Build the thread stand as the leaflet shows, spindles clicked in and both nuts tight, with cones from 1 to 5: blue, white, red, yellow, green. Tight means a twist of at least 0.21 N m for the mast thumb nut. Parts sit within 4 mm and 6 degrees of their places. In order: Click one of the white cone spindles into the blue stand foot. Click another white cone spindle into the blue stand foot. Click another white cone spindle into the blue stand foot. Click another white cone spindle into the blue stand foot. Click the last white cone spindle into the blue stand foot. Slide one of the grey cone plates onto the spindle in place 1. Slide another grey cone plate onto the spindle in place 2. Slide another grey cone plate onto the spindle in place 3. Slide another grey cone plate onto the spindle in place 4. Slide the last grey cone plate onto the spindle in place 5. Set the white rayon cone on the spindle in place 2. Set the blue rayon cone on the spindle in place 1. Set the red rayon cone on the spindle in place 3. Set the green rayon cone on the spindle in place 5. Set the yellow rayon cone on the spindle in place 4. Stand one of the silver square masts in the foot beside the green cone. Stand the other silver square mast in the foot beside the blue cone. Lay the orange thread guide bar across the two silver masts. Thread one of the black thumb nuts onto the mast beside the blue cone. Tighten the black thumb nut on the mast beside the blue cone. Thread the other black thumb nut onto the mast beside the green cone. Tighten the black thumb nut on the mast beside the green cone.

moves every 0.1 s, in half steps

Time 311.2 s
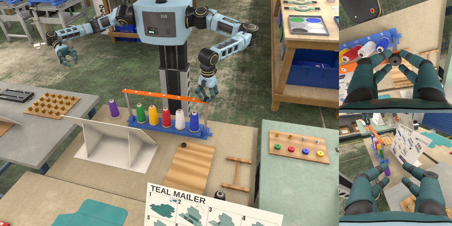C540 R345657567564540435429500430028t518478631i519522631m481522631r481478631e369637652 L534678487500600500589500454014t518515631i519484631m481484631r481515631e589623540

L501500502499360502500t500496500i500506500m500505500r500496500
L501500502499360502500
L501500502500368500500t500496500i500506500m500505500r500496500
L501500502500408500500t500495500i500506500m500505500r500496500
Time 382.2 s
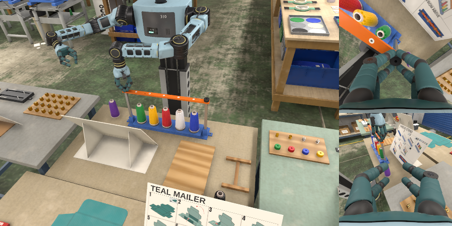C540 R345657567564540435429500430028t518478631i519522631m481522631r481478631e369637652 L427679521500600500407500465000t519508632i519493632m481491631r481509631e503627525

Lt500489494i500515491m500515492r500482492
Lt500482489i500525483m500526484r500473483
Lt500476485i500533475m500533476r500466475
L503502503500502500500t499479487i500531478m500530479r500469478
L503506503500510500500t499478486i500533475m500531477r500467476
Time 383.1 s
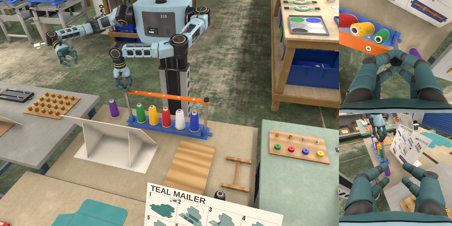C540 R345657567564540435429500430028t518478631i519522631m481522631r481478631e369637652 L427680521500600500400500502000t519504629i519494630m481499627r481505630e503626525

L500502500499576502500m500527480r500468476
L502502501499554502500t499482489m500526481r500467475
L502502501500540500500i500535474r500466474
L502502501500534500500r500465473
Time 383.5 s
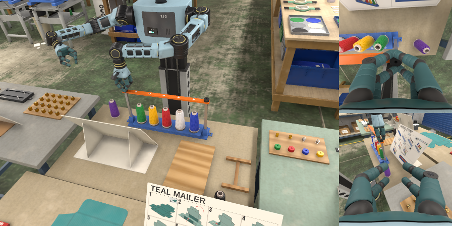C540 R345657567564540435429500430028t518478631i519522631m481522631r481478631e369637652 L427680521500600500407500538000t520500627i519493631m481501626r481507631e503626525

L502502501500532500500m500524482
L501502502500532500500
L502500501500532500500i500537472r500463472
L502498501500494500500
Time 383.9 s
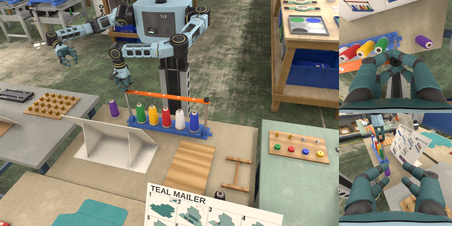C540 R345657567564540435429500430028t518478631i519522631m481522631r481478631e369637652 L427680521500600500416500554000t521499627i519491632m481502626r481509632e503625525

hold
hold
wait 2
Lt499487492i500535474m500522484r500464474
Lt499499498i500522486m500509494r500478486
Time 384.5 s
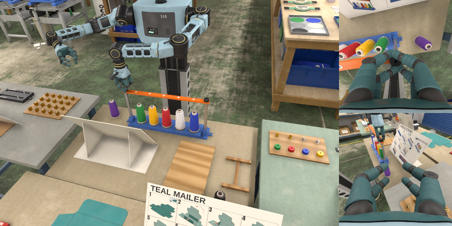C540 R345657567564540435429500430028t518478631i519522631m481522631r481478631e369637652 L427680521500600500412500548000t520498626i519491632m481501626r481509632e503625524

Lt499519504i500497497m500486503r500503497
Lt499528505i500482499m500472505r500519499
L502492501t499528506i500482500m500471506
L501482502t499529505m500469505
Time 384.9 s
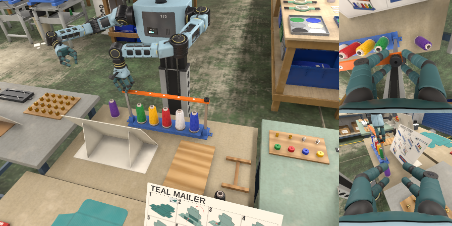C540 R345657567564540435429500430028t518478631i519522631m481522631r481478631e369637652 L426679521500600500412500548030t519523631i519477631m481479631r481523631e503625524

L503466503t499510501m500486501
L503452503t499502500m500496500r500503500
L506440502m500502500
L504434501t500505500i500492500m500496500r500508501
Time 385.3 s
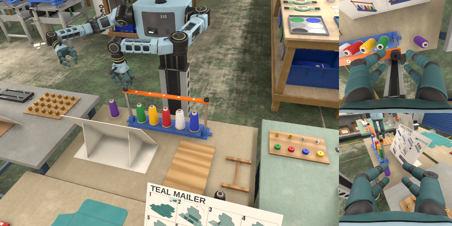C540 R345657567564540435429500430028t518478631i519522631m481522631r481478631e369637652 L427671521500600500412500548040t518529631i519473631m481471631r481528631e503622524

L504438501t500514500i500484500m500487500r500516501
L501446502r500514500
L503466503
L503482503
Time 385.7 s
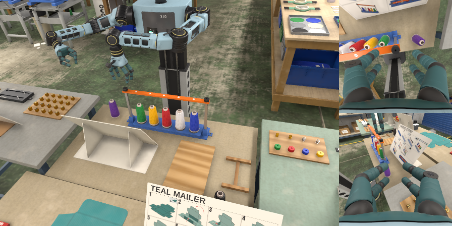C540 R344657567564540435429500430028t518478631i519522631m481522631r481478631e369637652 L426663521500600500412500548068t519542631i519458632m481458631r481542631e503618524

L504494501
Lr500501500
hold
hold
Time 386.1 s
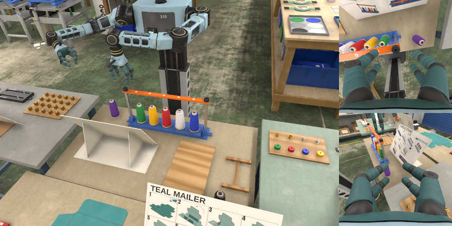C540 R345657567564540435429500430028t518478631i519522631m481522631r481478631e369637652 L426662521500600500412500548069t519543631i519457631m481458631r481543631e503617524

hold
hold
hold
hold
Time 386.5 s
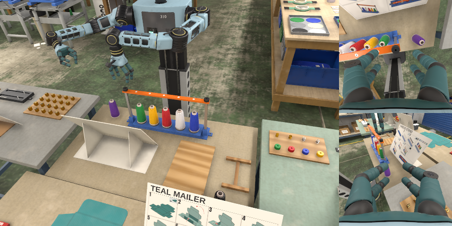C540 R345657567564540435429500430028t518478631i519522631m481522631r481478631e369637652 L426662521500600500412500548069t519543631i519457631m481458631r481543631e503617524

hold
hold
hold
hold
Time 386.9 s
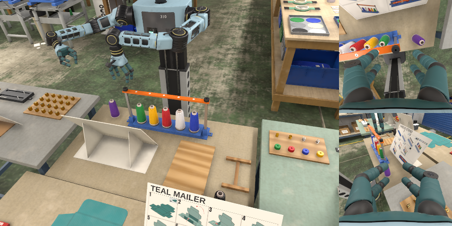C540 R345657567564540435429500430028t518478631i519522631m481522631r481478631e369637652 L426662521500600500412500548069t519543631i519457631m481458631r481543631e503617524

done
